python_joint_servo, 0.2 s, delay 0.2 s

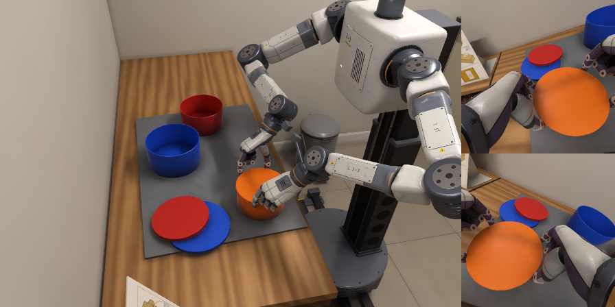R joints 61 16 -92 110 20 -79 108, 464 91 98, 3 33 -94, 100 -6 1, 50, tips 0 2 123, 12 92 125, 6 44 73, -10 40 65, -21 39 59. L joints 66 71 -99 128 22 -48 100, 456 220 97, 5 -33 -94, -99 -16 0, 52, tips 1 -2 122, 12 -93 125, 6 -44 74, -10 -40 66, -21 -39 59. Torso joints 765. Base. Camera 739 955 935, -17 -75 -64, -97 23 -1
right.servo_j([1.072, 0.285, -1.611, 1.921, 0.355, -1.387, 1.884])
right.gripper.move(0.050)
right.move_thumb(0.000, 0.002, 0.123)
right.move_index(0.012, 0.092, 0.125)
right.move_middle(0.006, 0.044, 0.073)
right.move_ring(-0.010, 0.040, 0.065)
right.move_little(-0.021, 0.039, 0.059)
left.servo_j([1.154, 1.235, -1.732, 2.236, 0.388, -0.843, 1.747])
left.gripper.move(0.052)
left.move_thumb(0.001, -0.002, 0.122)
left.move_index(0.012, -0.093, 0.125)
left.move_middle(0.006, -0.044, 0.074)
left.move_ring(-0.010, -0.040, 0.066)
left.move_little(-0.021, -0.039, 0.059)
torso.move(0.765)
base.move(0.000, 0.000, 0.000)

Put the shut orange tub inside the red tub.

right.servo_j([1.091, 0.286, -1.582, 1.958, 0.376, -1.413, 1.880])
right.gripper.move(0.034)
right.move_thumb(0.015, 0.011, 0.125)
right.move_index(0.015, 0.084, 0.126)
right.move_middle(0.006, 0.044, 0.069)
right.move_ring(-0.010, 0.040, 0.061)
right.move_little(-0.020, 0.040, 0.054)
left.servo_j([1.185, 1.224, -1.707, 2.281, 0.434, -0.890, 1.741])
left.gripper.move(0.035)
left.move_thumb(0.015, -0.009, 0.124)
left.move_index(0.016, -0.083, 0.126)
left.move_middle(0.006, -0.044, 0.069)
left.move_ring(-0.010, -0.040, 0.061)
left.move_little(-0.020, -0.039, 0.054)
